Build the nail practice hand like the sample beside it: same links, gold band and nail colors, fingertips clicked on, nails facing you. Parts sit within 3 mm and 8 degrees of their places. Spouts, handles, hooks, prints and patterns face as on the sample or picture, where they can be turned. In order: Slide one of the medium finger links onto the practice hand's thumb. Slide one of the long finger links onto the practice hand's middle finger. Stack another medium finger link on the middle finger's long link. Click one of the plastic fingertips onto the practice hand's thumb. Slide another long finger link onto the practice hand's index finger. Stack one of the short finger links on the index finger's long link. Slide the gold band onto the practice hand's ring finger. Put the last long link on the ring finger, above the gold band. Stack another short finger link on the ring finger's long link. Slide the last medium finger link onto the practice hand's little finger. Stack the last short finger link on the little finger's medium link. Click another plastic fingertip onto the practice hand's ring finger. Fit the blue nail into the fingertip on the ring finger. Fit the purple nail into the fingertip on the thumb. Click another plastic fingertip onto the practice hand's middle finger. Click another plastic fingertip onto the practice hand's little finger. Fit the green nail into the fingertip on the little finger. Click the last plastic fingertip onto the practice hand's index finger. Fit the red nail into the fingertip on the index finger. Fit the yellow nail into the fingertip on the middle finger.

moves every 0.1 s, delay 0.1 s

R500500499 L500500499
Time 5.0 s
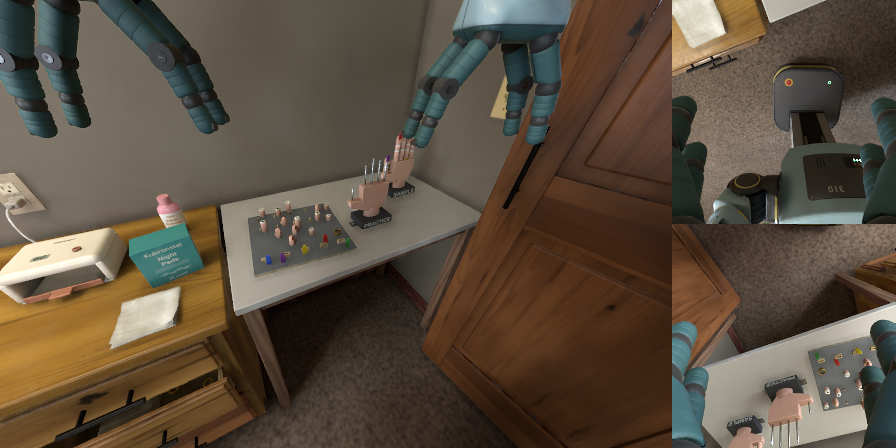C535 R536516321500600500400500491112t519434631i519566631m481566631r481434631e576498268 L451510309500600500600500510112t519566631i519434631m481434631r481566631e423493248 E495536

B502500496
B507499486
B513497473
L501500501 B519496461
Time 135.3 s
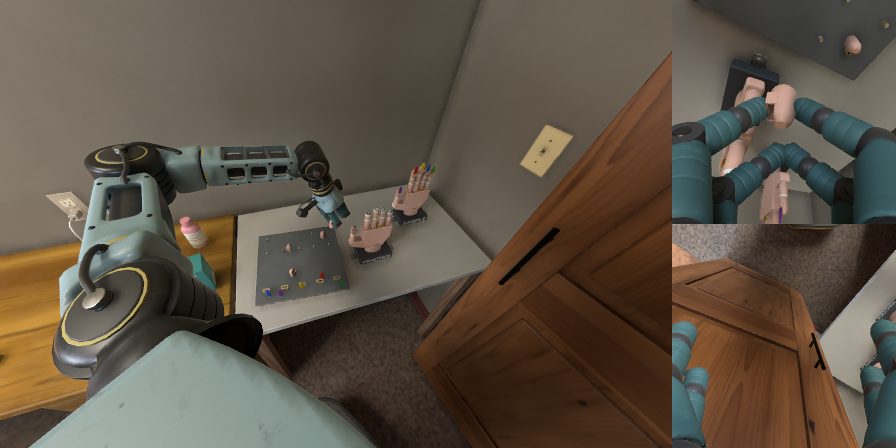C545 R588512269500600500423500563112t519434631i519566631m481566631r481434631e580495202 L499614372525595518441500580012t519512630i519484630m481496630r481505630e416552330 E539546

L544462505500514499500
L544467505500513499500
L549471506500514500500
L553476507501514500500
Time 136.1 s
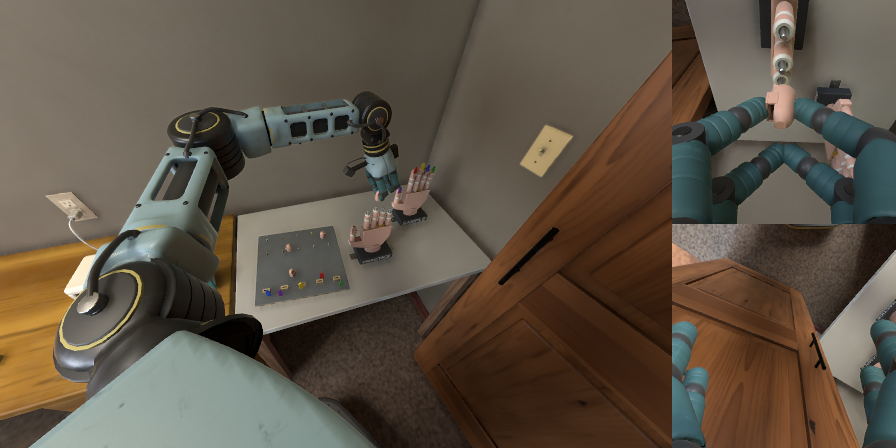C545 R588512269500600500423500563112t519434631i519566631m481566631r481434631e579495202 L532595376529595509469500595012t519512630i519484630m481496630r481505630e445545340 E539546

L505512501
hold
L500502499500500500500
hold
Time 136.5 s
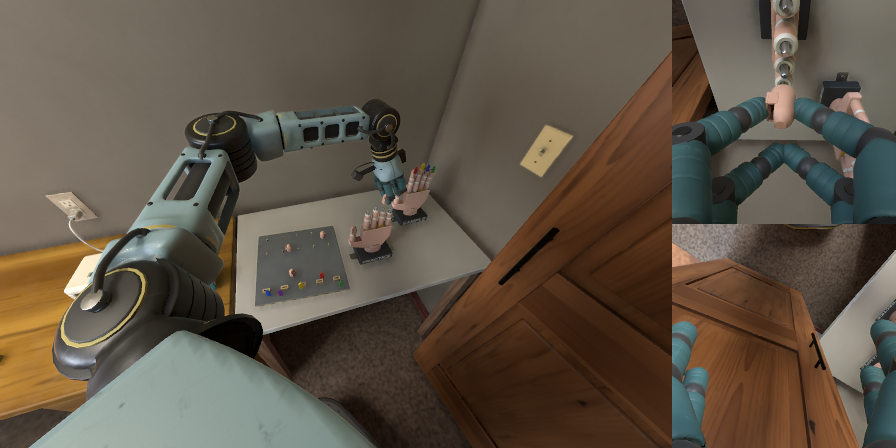C545 R588512269500600500423500563112t519434631i519566631m481566631r481434631e580495202 L536599377530595509471500596012t519512630i519484630m481496630r481505630e449546340 E539546

hold
L499499499
hold
hold
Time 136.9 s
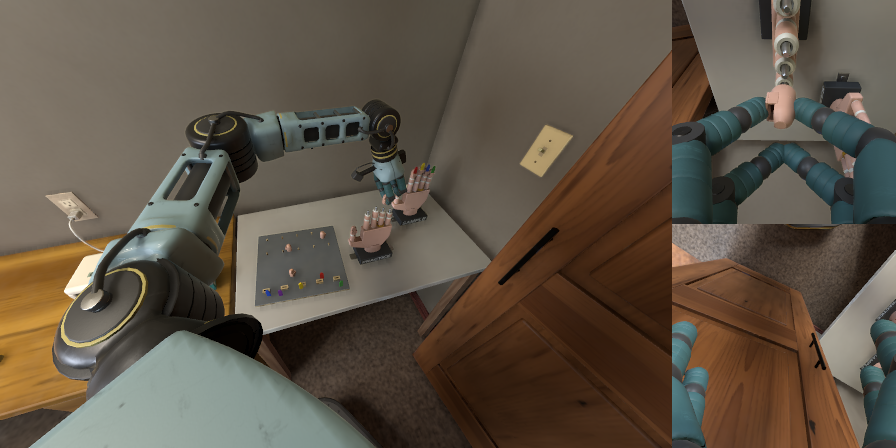C545 R588512269499600500423500563112t519434631i519566631m481566631r481434631e580495202 L536599377530595509471500596012t519512630i519484630m481496630r481505630e449546340 E539546

L498499499
hold
hold
hold
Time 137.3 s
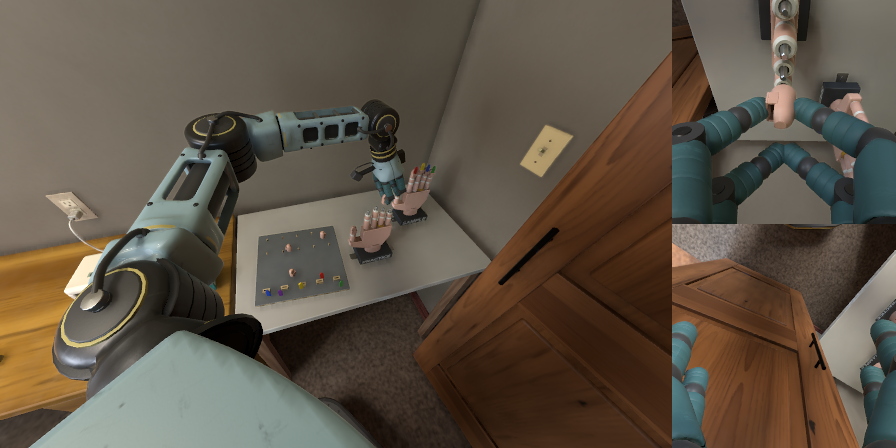C545 R588512269500600500423500563112t519434631i519566631m481566631r481434631e580495202 L535599377530595509471500596012t519512630i519484630m481496630r481505630e449546340 E539546

L499505500498500498500e500501500
L499510501496500497500e500502500
L499513501495500497500t500479490i500535478e502506501
L499512500
L500512499
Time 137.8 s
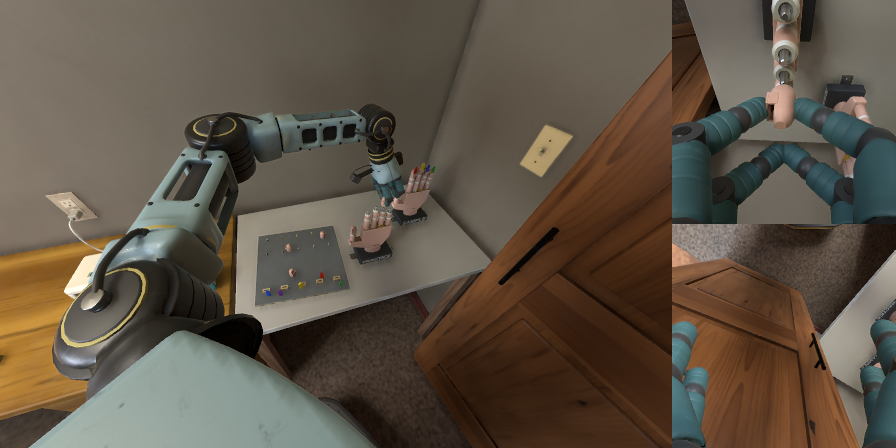C545 R588512269500600500423500563112t519434631i519566631m481566631r481434631e580495202 L535602378532595505471504596012t519512630i519484630m481496630r481505630e449547340 E539546

L500510499
L500510500
L501512501
L501514502
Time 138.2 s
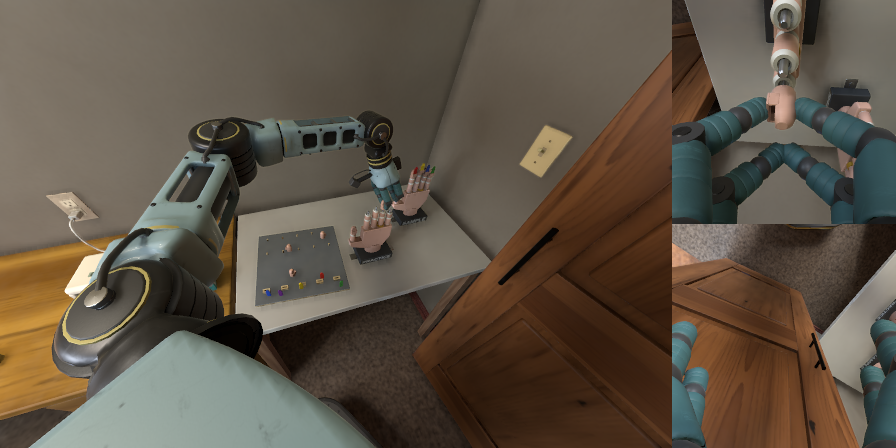C545 R588513269500600500423500563112t519434631i519566631m481566631r481434631e580495203 L535605378533594504471506596012t519513630i519484630m481496630r481505630e449549341 E539546

L501514503
Lt500477488i500534480
hold
hold
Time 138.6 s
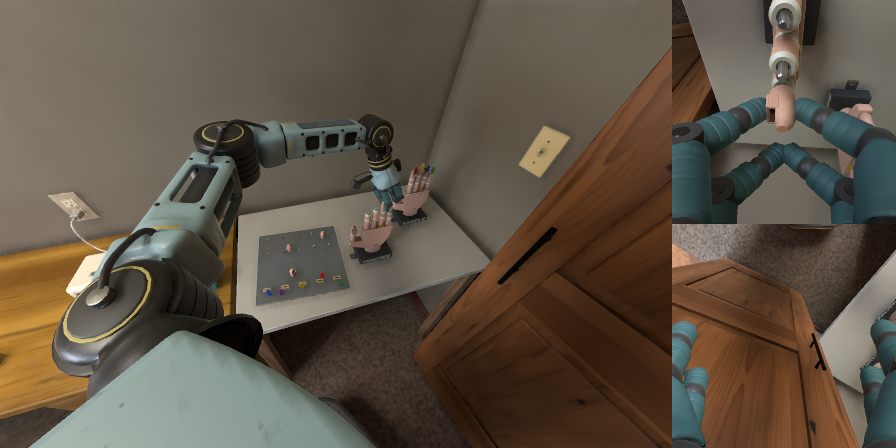C545 R588513269500600500423499563112t519434631i519566631m481566631r481434631e580495204 L536606379533594504471506596012t519512629i519484630m481496630r481505630e451550342 E539546

hold
hold
hold
L499502500
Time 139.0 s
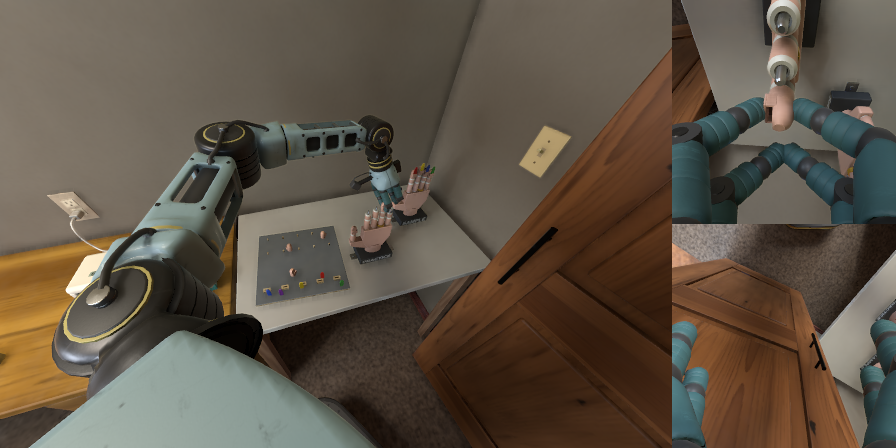C545 R588513269500600500423500563112t519434631i519566631m481566631r481434631e580495204 L536607379532595504471506596012t519511629i519483630m481496630r481505630e451550342 E539546

L498497498
L498496497
hold
hold
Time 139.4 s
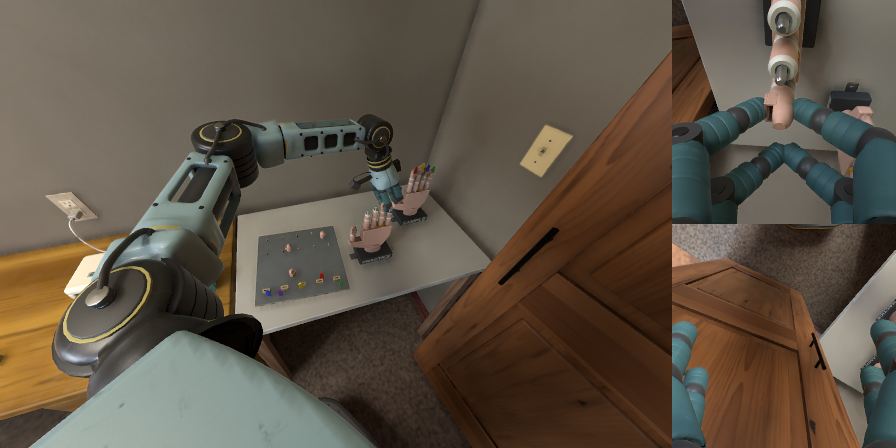C545 R588513269499600500423500563112t519434631i519566631m481566631r481434631e580495202 L535607378532595504471506596012t519511629i519483630m481496630r481505630e449549340 E539546

hold
L499497498
hold
Lt500488495i500519492m500517490r500483490
L499499498t500500499i500500499m500499500r500499500
Lt500502500i500498500m500498500r500502500
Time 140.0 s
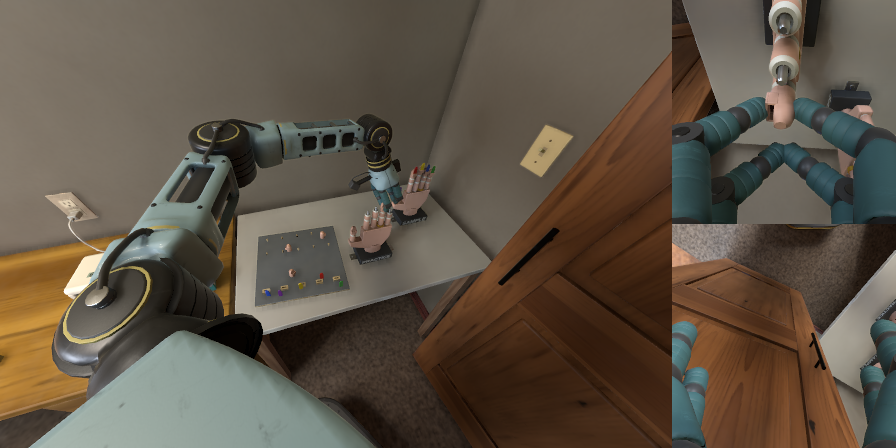C545 R588512268500600500423500563112t519434631i519566631m481566631r481434631e580495202 L535607377533594504471506596013t519512630i519483630m481495630r481506630e448549340 E539546

Lt500504500i500496500m500496500r500504500
L499496499t500508500i500492500m500487500r500514500
L500489499t500510501i500492500m500486500
L500480499t500505501i500497500r500511500
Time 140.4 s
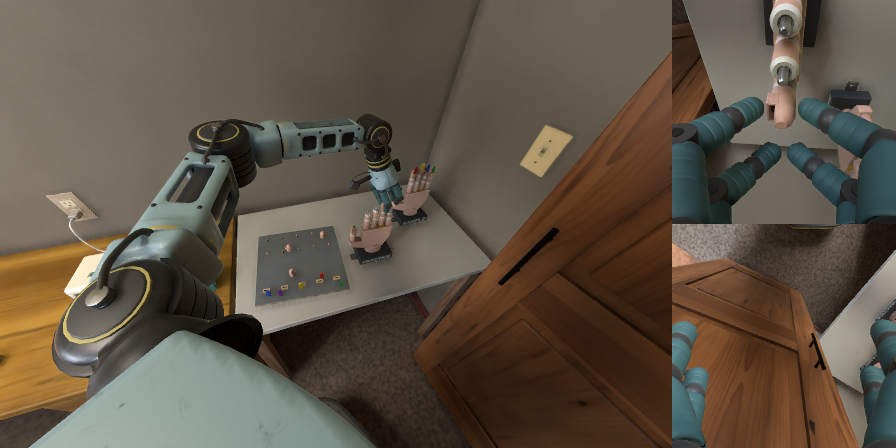C545 R588512269500600500423500563112t519434631i519566631m481566631r481434631e580495202 L535606377533594504471506596025t519519630i519477630m481488631r481513630e448549341 E539546

L499472498i500502500r500506500
L495472496500501500500
L491480494i500503501m500498501
L480492489500501499500
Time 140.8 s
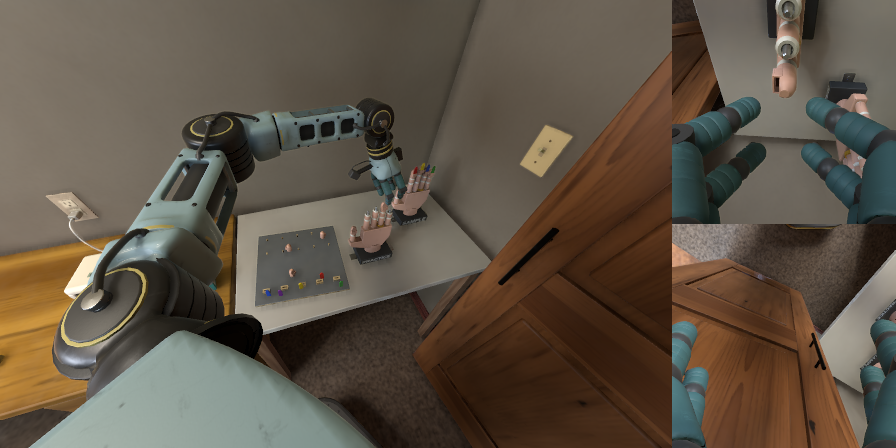C545 R588513269499600500423500563112t519434631i519566631m481566631r481434631e580495202 L534597377533594504472506596028t519522631i519477630m481479631r481521631e448547340 E539546

L467501483501502497500
L455509476501503496500
L448516472502503496500
L444522470502503496500
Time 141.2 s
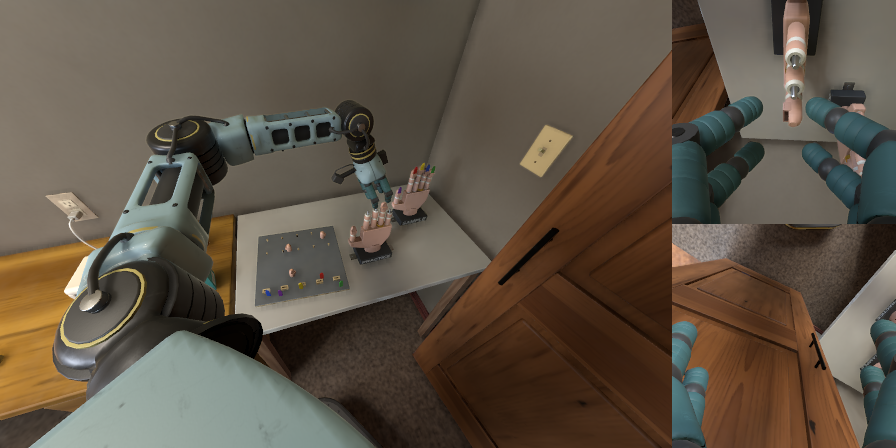C545 R588513269499600500423500563112t519434631i519566631m481566631r481434631e580495202 L523598371536593505474505596027t519522631i519478631m481478631r481521631e435547338 E539546

L445527469502504495500
L446530470502504495500
L446531470502504495500
L446532470502504495500
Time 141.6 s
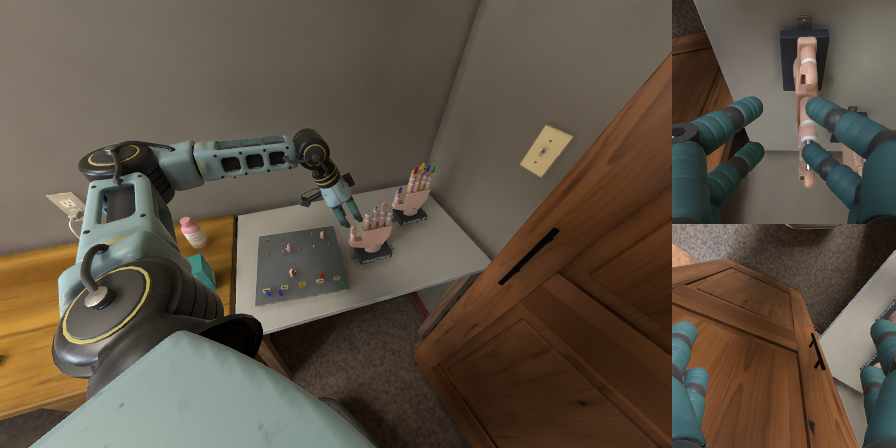C545 R588512269499600500423500563112t519434631i519566631m481566631r481434631e580495202 L504607362542590506478504598027t519522631i519478631m481478631r481521631e414553328 E539546

L446532470501504495500e455511448
L446532471502504495500e460509446
L447532471502504495500e465508443
L447531471502504495500e470506440
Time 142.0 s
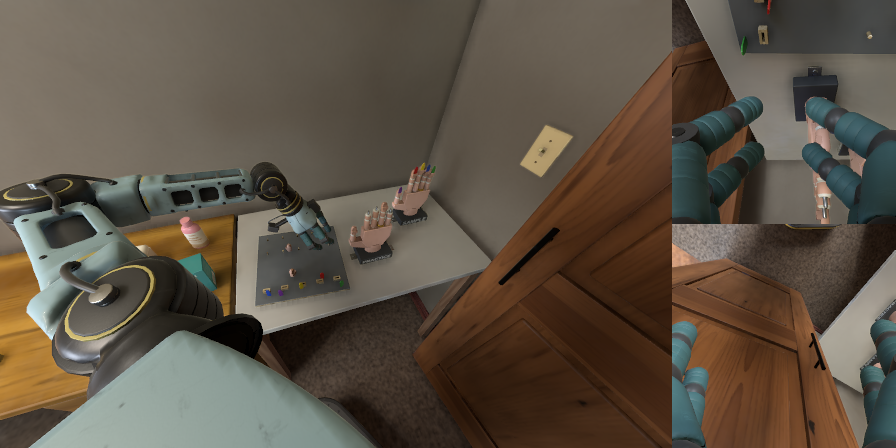C545 R588512269499600500423500563112t519434631i519566631m481566631r481434631e580495203 L486618352548587506483502599027t519522631i519478631m481478631r481521631e397556311 E539546

L447531471501504496500
L447531471501504496500
L447532471502504495500e487501444
L448533472502504495500e492505448
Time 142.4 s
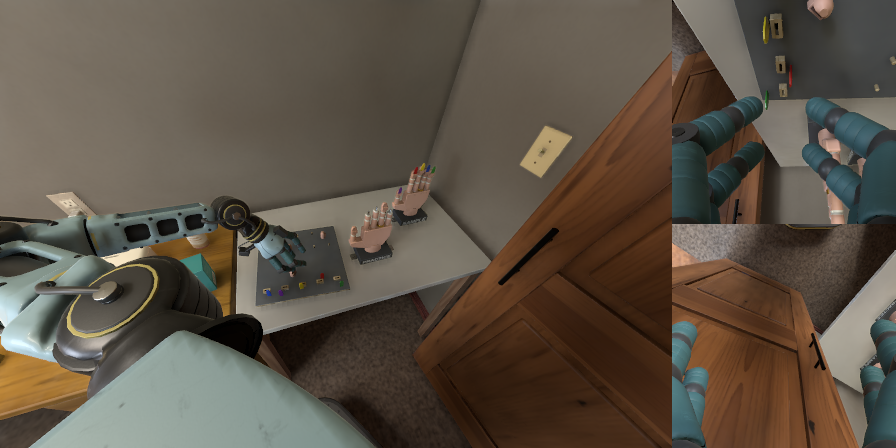C545 R588513269499600500423500563112t519434631i519566631m481566631r481434631e580495203 L467630342554584506488501599027t519522631i519478631m481478631r481521631e388558290 E539546

L451534474502503496500e496501460
L460533478501503497500e498497476
L473529485e499495492
L485521491e500497502
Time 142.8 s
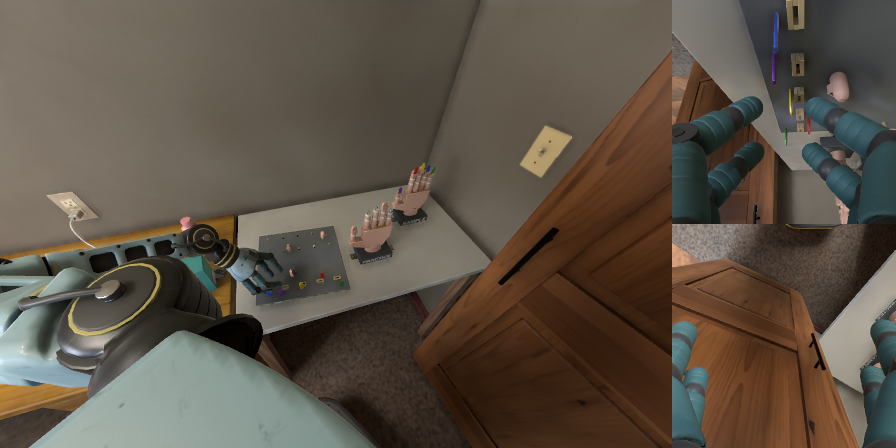C545 R588513269500600500423500563112t519434631i519566631m481566631r481434631e580495203 L452641334559581505491500600027t519522631i519478631m481478631r481521631e385559275 E539546

hold
L498504498
hold
hold
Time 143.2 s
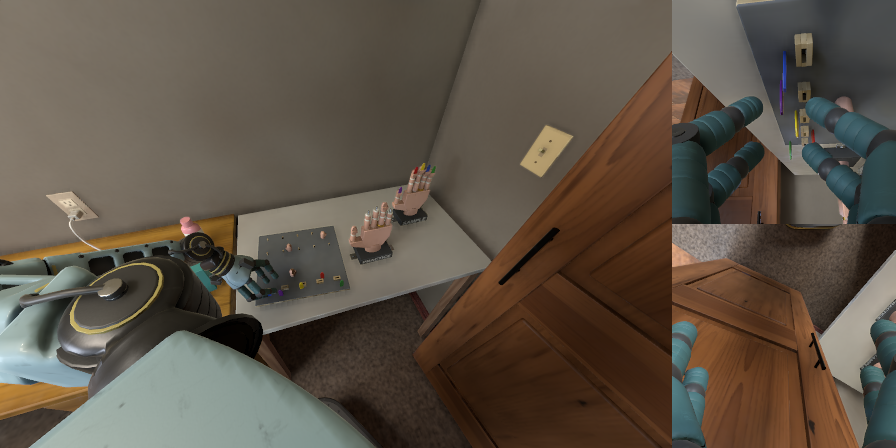C545 R588512269500600500423500563112t519434631i519566631m481566631r481434631e580495203 L449645333559581505492500600027t519522631i519478631m481478631r481521631e385558275 E539546

hold
hold
hold
L502500499
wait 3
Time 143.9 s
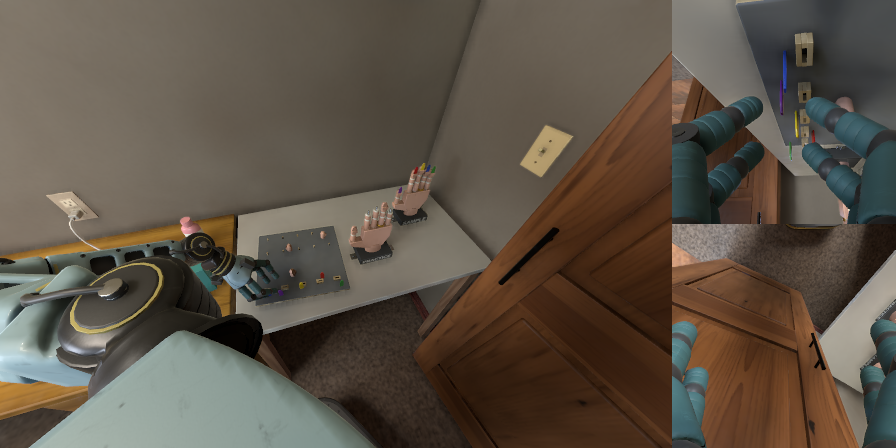C545 R588512269500600500423500563112t519434631i519566631m481566631r481434631e580495203 L449646333559581505492500600027t519522631i519478631m481478631r481521631e385558276 E539546

L500499499
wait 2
L504498499500501500500
L506498499500502500500
L506498499
hold
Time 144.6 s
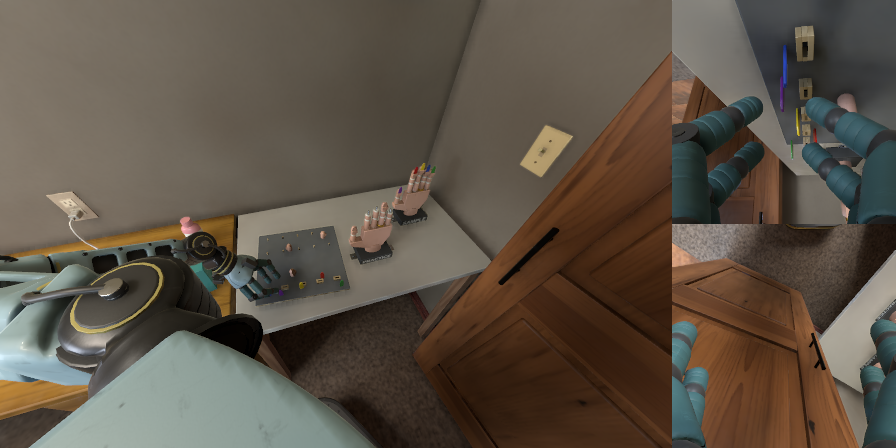C545 R588512269500600500423500563112t519434631i519566631m481566631r481434631e580495203 L451645333559581504493500600027t519522631i519478631m481478631r481521631e385557276 E539546

hold
hold
L501507499500502500500t500496501i500506500m500506500r500496501
L502513499500503500500
L502512499t500495500m500506499
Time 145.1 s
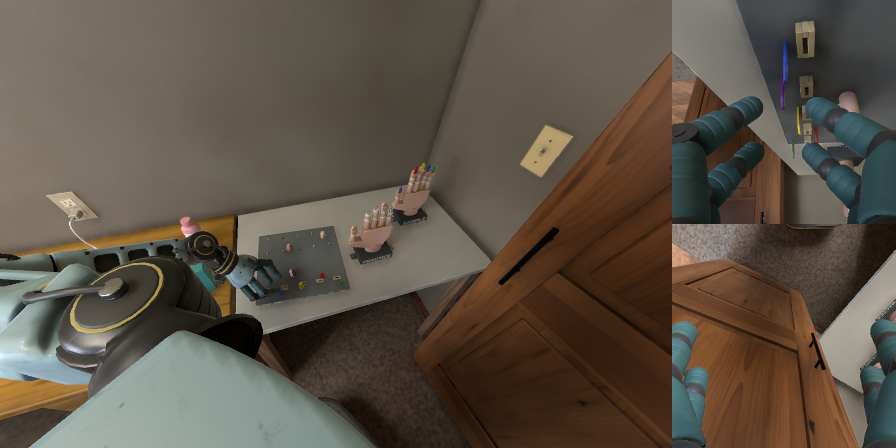C545 R588512269500600500423500563112t519434631i519566631m481566631r481434631e580495203 L451646333559581503494500600026t519521631i519479631m481478632r481521631e385558278 E539546

Lt500495500i500504500m500505500r500495500
Lt500493498i500510497m500510497r500490497
L500500498t500499499i500502499m500501499r500498499
Lt500499500m500500501r500499500
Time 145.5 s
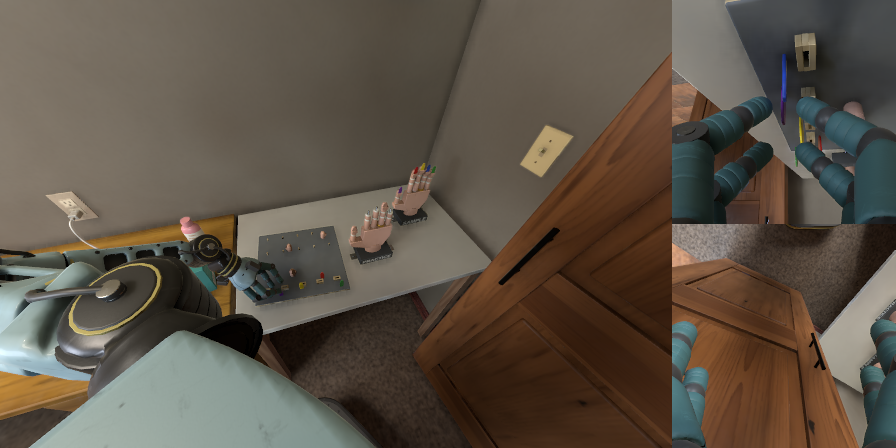C545 R588512269500600500423500563112t519434631i519566631m481566631r481434631e580495203 L452649333559581502496500600013t519515631i519486631m481486631r481515631e386559280 E539546

Lt500501501i500497501m500497501
L500500499t500497501i500503501m500503501r500497501
L500501499t500495500i500503501m500505500
L500502499t500495500i500504500r500495500
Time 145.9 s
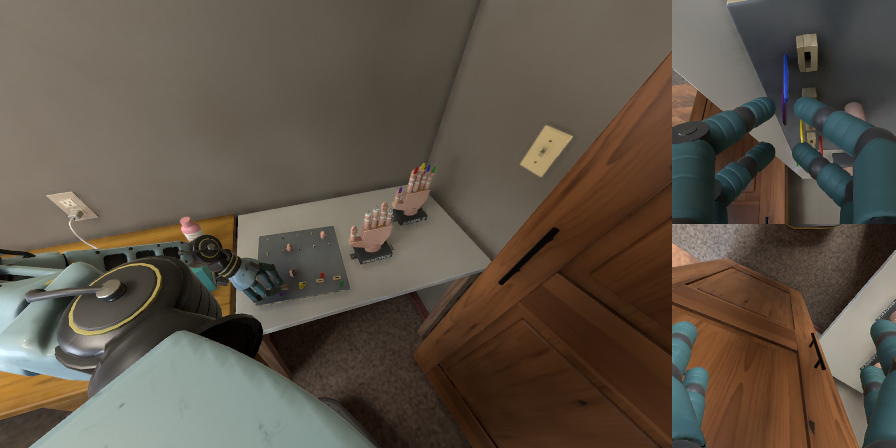C545 R588512269500600500423500563112t519434631i519566631m481566631r481434631e580495203 L452649333559581502496500600011t519514631i519487631m481486631r481514631e386559280 E539546

Lt500495500i500505500m500505500r500495500
Lt500495500i500505500m500505500r500495500
Lt500495500i500505500m500505500r500495500
Lt500498499i500503499m500503499r500497499
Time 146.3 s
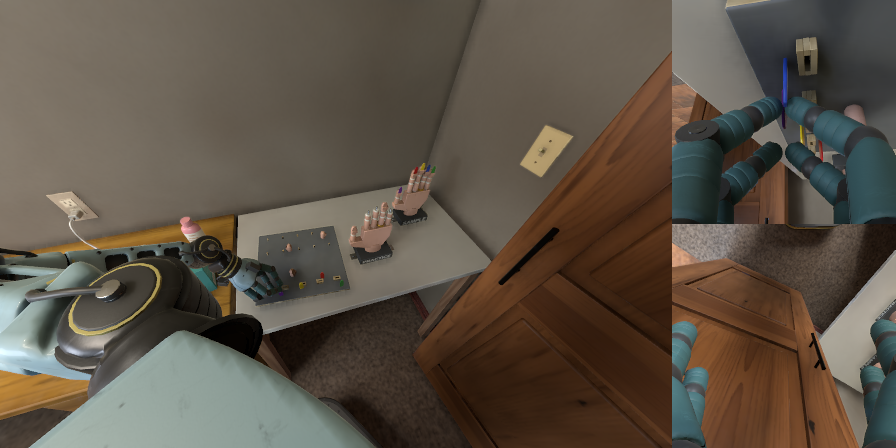C545 R588512269500600500423500563112t519434631i519566631m481566631r481434631e580495203 L452650333559581502496500600000t519508631i519492631m481492631r481508631e386559280 E539546

Lt500493497i500511495m500511495r500489495
Lt500487493i500519489m500520489r500480489
Lt500484492i500523487m500524486r500476486
L500496499i500522487
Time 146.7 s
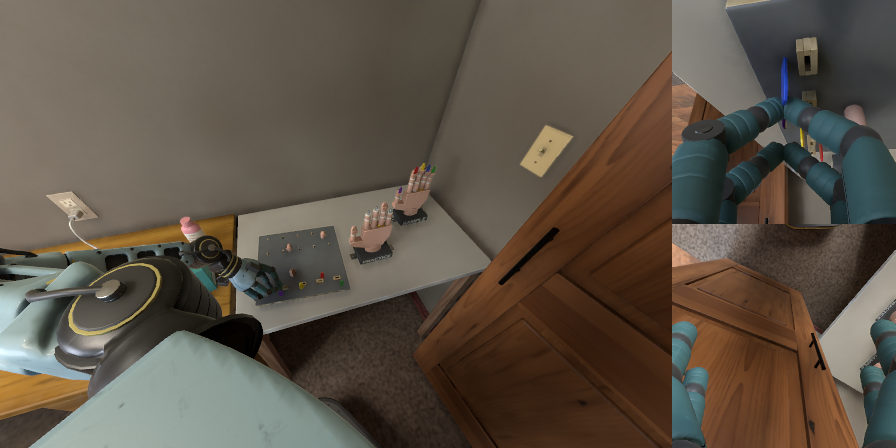C545 R588512269500600500423500563112t519434631i519566631m481566631r481434631e580495203 L452650333559581502496500600000t519504630i519495630m481495631r481506631e386559280 E539546

L500490499
L500481499
L500471499e498490485
L504465500i500523486e499491487
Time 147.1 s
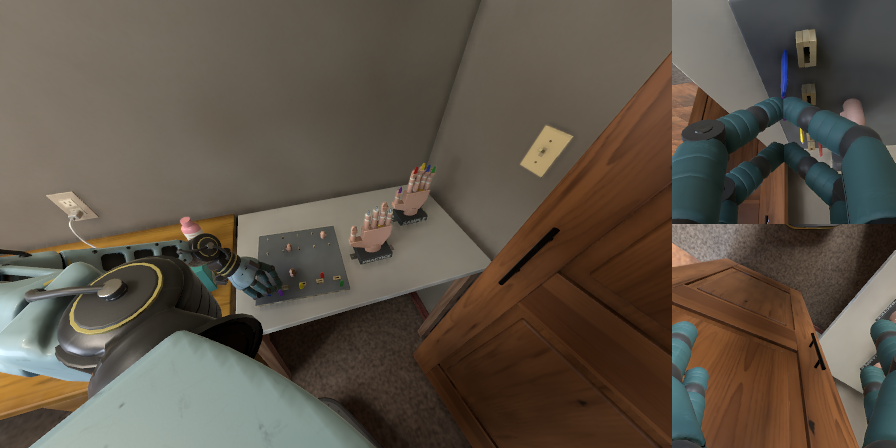C545 R588512269500600500423500563112t519434631i519566631m481566631r481434631e580495203 L452647333559581502496500600000t519505631i519495631m481495631r481505631e386558279 E539546

L511464504e499492493
L522465509500499500500e500495505
L534466516500498500500
L544467521500496500500
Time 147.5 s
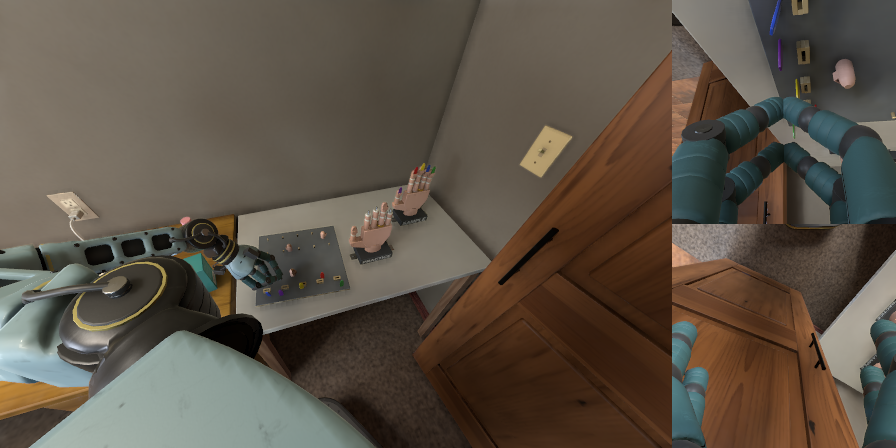C545 R588513269500600500423500563112t519434631i519566631m481566631r481434631e580495203 L455635334559581502496500600000t519505631i519495631m481495631r481505631e385555277 E539546

L549468524501496499500t500488493i500519489m500519489r500481489
L552468524501496499500t500494497i500509495m500509495r500491495e509502543
L552468525501495499500t500499499i500503498m500503498r500497498e512504545
L552468525500495499500t500499499i500503498m500503498r500497498e516505547
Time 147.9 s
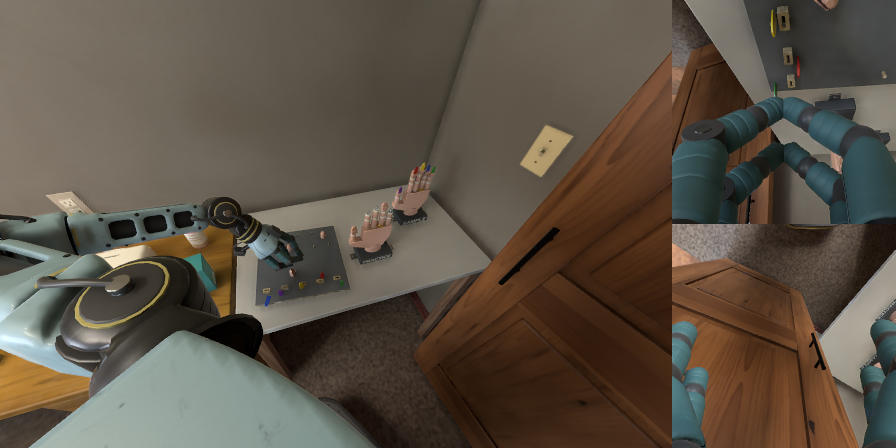C545 R588512269500600500423500563112t519434631i519566631m481566631r481434631e580495203 L471624342558581505492500600000t519505631i519494631m481495631r481506631e387553289 E539546

L552469525500495499500t500499499i500503498m500503498r500497498
L552469525500495499500
L552469524501495499500
L552469524501495499500
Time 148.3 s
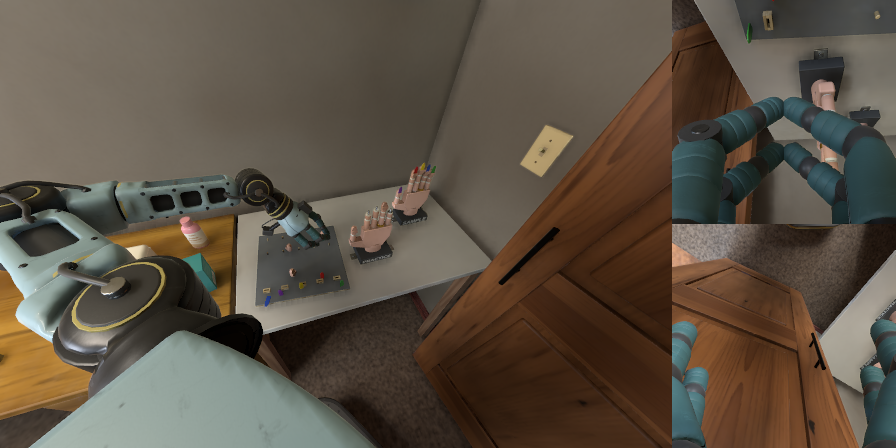C545 R588512269500600500423500563112t519434631i519566631m481566631r481434631e580495203 L489613352558581508486500599000t519506631i519493631m481494630r481507630e394555306 E539546

L552468524501495499500
L551468524501495499500
L551469524500495499500
L551469524500495499500m500503499
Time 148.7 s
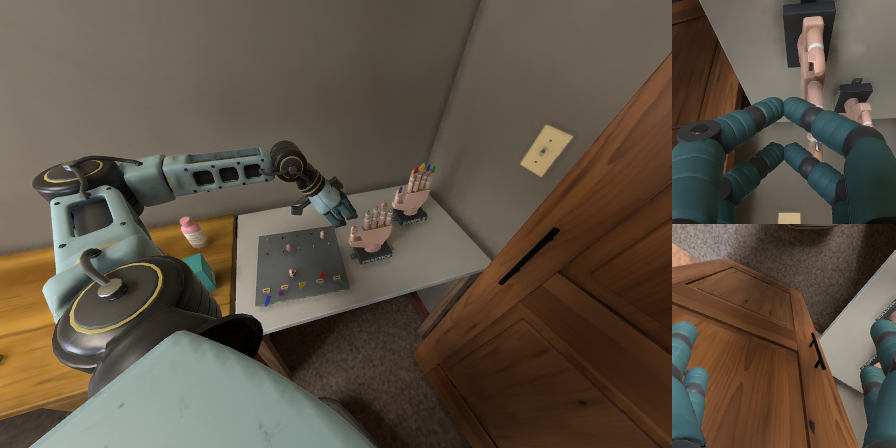C545 R588512269500600500423500563112t519434631i519566631m481566631r481434631e580495203 L507603361557581511481500598000t519506631i519493630m481494630r481507630e406554322 E539546

L552469525501495500500e549490532
L549471524501496500500e547488527
L545474522501496500500
L535483517
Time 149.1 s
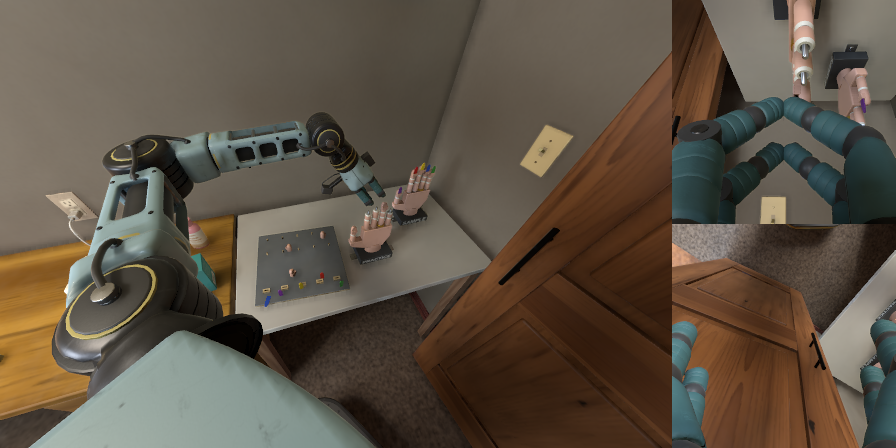C545 R588512269500600500423500563112t519434631i519566631m481566631r481434631e580495202 L525592370557581514475500597000t519506631i519493630m481494630r481507630e422552333 E539546

L525493511501498499500
L514504506
L506513503
L502515501
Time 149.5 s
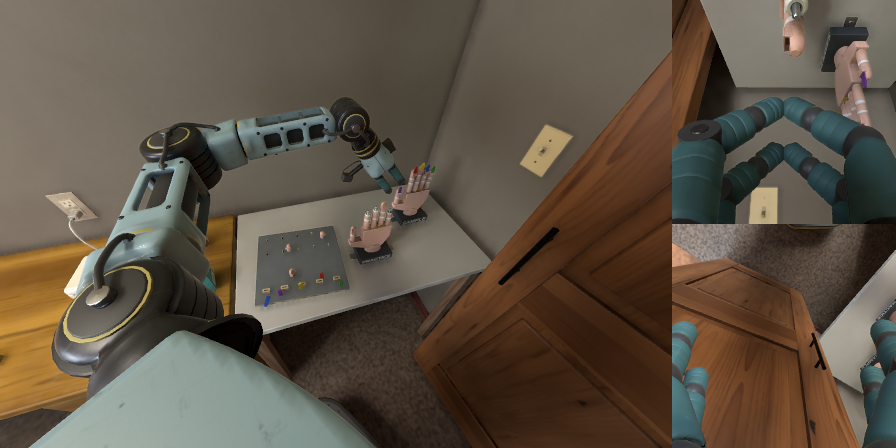C545 R588512269500600500423500563112t519434631i519566631m481566631r481434631e580495202 L535589375557581516473500596000t519506631i519493630m481494631r481507630e432550337 E539546

L500511500
hold
hold
hold
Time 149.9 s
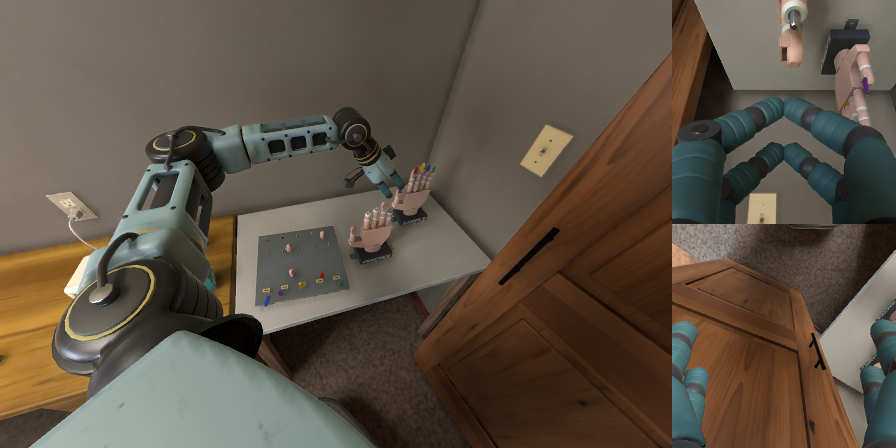C545 R588512269500600500423500563112t519434631i519566631m481566631r481434631e580495202 L536593375557581516473500596000t519506631i519493630m481494631r481507630e433551338 E539546

hold
hold
hold
L499499498
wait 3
L494499496t500499499i500503499r500497499
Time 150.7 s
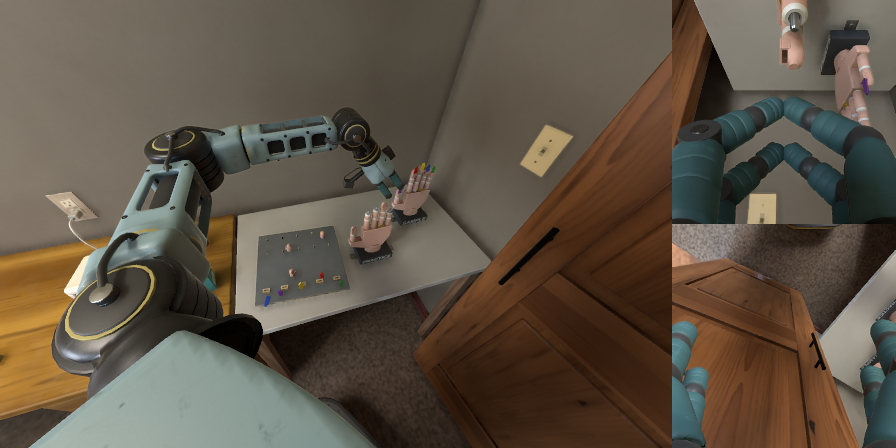C545 R588512269500600500423500563112t519434631i519566631m481566631r481434631e580495202 L535593375557581516473500596000t519506631i519493630m481494631r481507630e432551338 E539546

L488499492500501501500t500503499i500499499m500499499r500501499
L478502486500506502500t500510500i500491500m500491500r500509500
L468507481499512504500t500513501i500487501m500487501r500513501
L460515476499521507500t500511501i500488501m500488501
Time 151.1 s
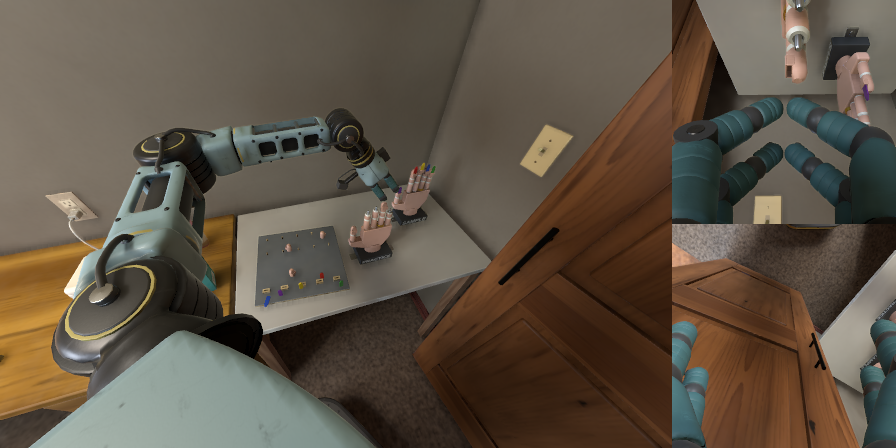C545 R588512269499600500423500563112t519434631i519566631m481566631r481434631e580495202 L530593372556581514476499597006t519512630i519490630m481490630r481510630e429552336 E539546

L455522472499529509500
L453526470500534511500t500502500i500497500m500497500r500503500
L452528469500535511500t500499500r500501500
L452529468501535511500t500499500i500501500m500501500
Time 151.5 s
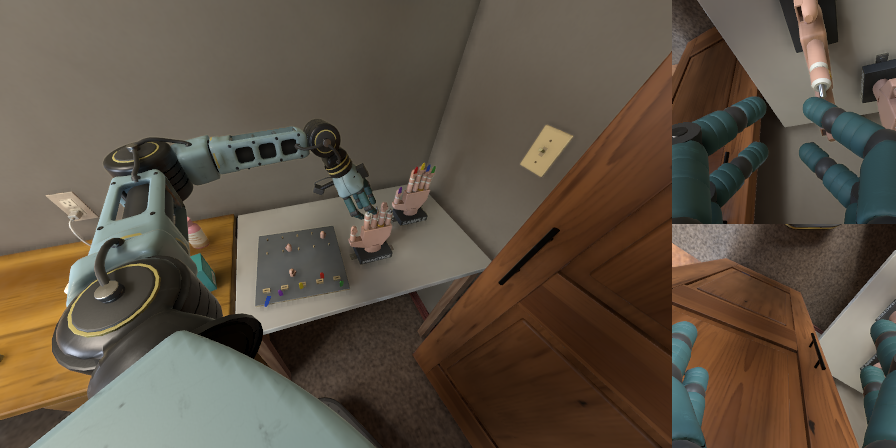C545 R588512269499600500423500563112t519434631i519566631m481566631r481434631e580495202 L515601363549587497509499600023t519520631i519480631m481480631r481519631e420553332 E539546

L451530468502536511500r500499500
L451530467504536511500
L450530467505536511500t500499500i500501500m500501500
L449530467506536510500r500499500
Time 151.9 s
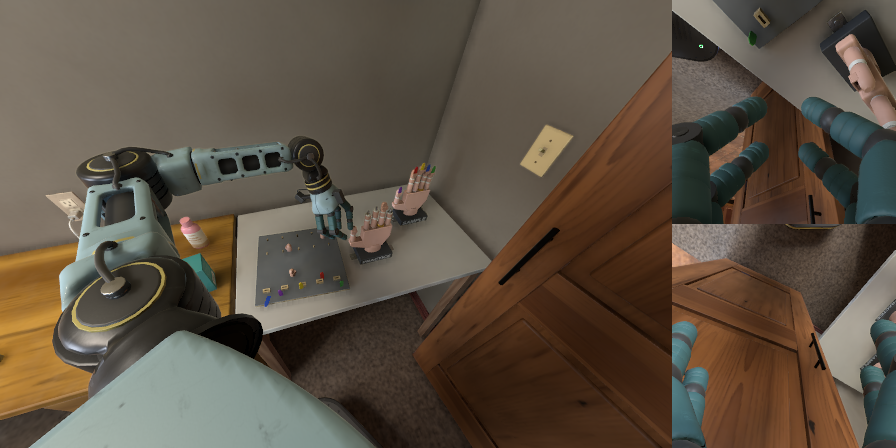C545 R588512269499600500423500563112t519434631i519566631m481566631r481434631e580495202 L498612352533593482549499587022t519519631i519481631m481481631r481519631e412555327 E539546

L449530468507536510500
L448531468508536509500
L447531468509535508500
Re500500501 L447530468509535506500e474499468
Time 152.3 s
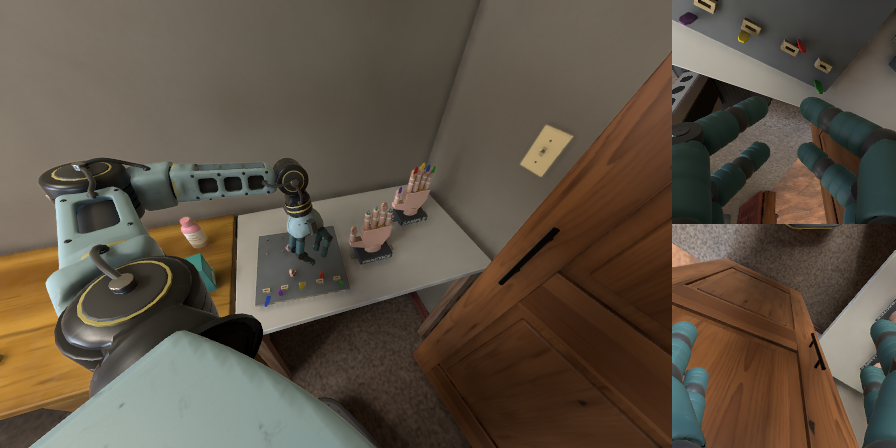C545 R588512269499600500423500563112t519434631i519566631m481566631r481434631e580495202 L480623341515597481581499559020t519518631i519482631m481482631r481518631e404555320 E539546

L447529468510535506500
L447529468510535504500
L447530469510534503500
L450531471509531502500
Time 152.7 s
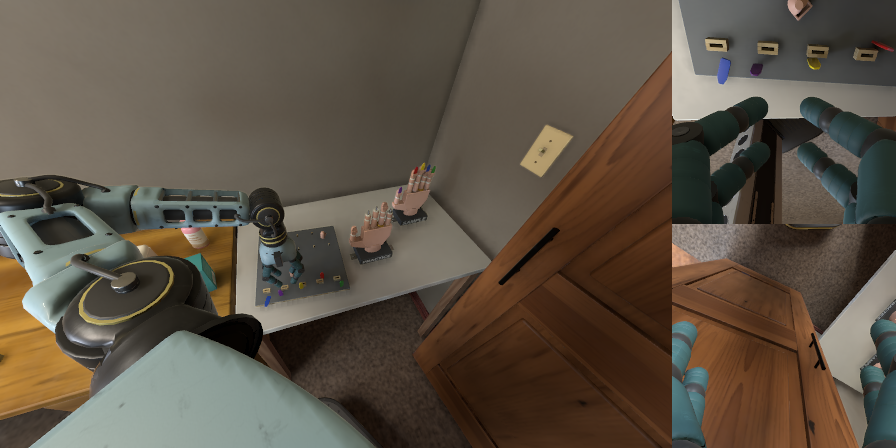C545 R588512269499600500423500563112t519434631i519566631m481566631r481434631e580495203 L461634331503599489598499520020t519518631i519482631m481482631r481518631e395554308 E539546

L455531475508527502500
L467527481506518501500e492489476
L480522488503510501500e496496489
L491514494
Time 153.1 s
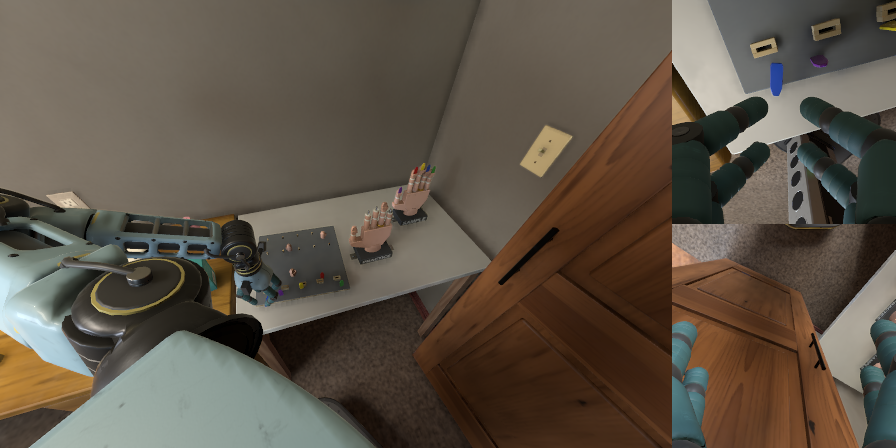C545 R588512269500600500423500563112t519434631i519566631m481566631r481434631e580495203 L446644323500600498600500491020t519518631i519482631m481482631r481518631e389549295 E539546

hold
hold
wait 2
Lt500502501i500498501m500498501r500502501
Lt500514504i500486504m500486504r500514504
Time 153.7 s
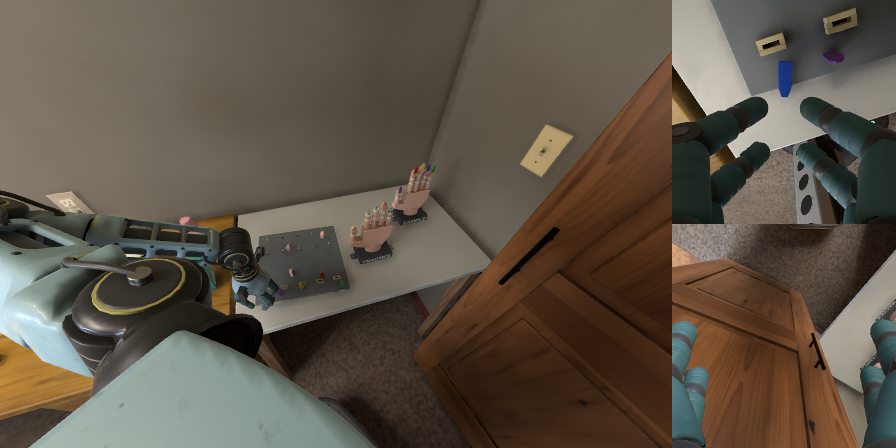C545 R588512269500600500423500563112t519434631i519566631m481566631r481434631e580495203 L445647322499600498599500489020t519518631i519482631m481482631r481518631e389549294 E539546

Lt500529504i500469504m500469504r500531504
Lt500540500i500458500m500460500r500542500
Lt500535497i500463497m500463497r500537497
Lt500522496
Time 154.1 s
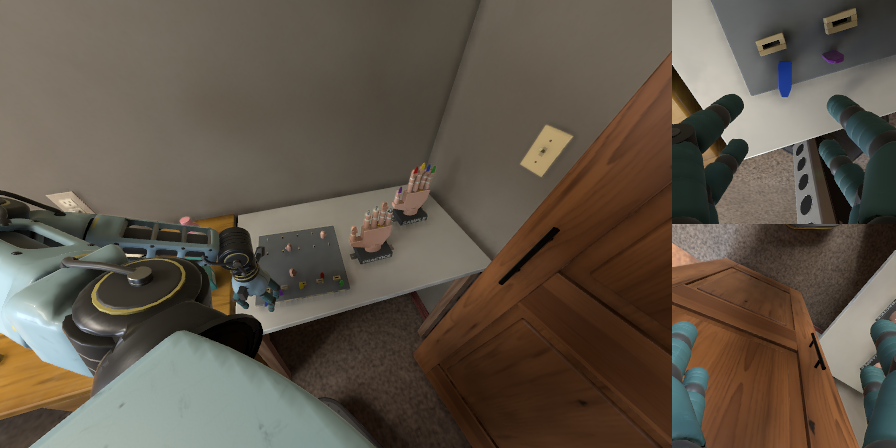C545 R588512269500600500423500563112t519434631i519566631m481566631r481434631e580495203 L445647322499600498599500489070t519544635i519458636m481458636r481542636e389549294 E539546

hold
Lm500495498
Lr500502499
Lt500489499i500511499m500511499r500489499
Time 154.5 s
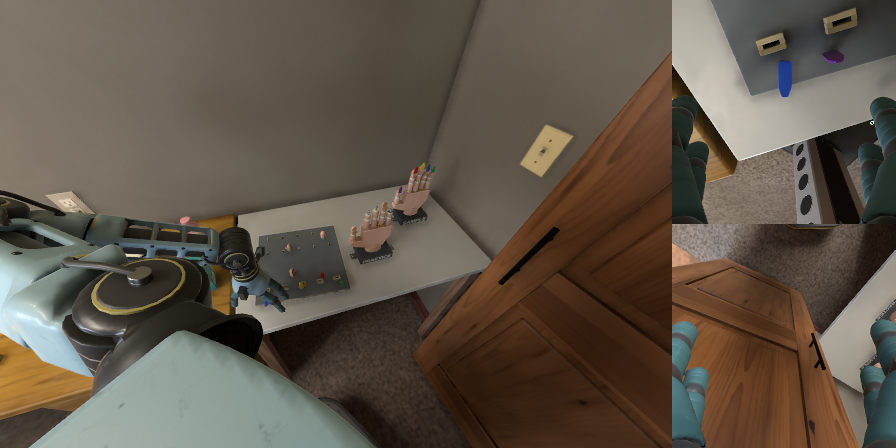C545 R588512269500600500423500563112t519434631i519566631m481566631r481434631e580495203 L445647322499600498599500489112t519566631i519434632m481435632r481565632e389549294 E539546

hold
Lt500489499m500511499r500489499
Lt500489499i500510499m500511499r500490499
Lt500487497i500511500m500512499r500488499
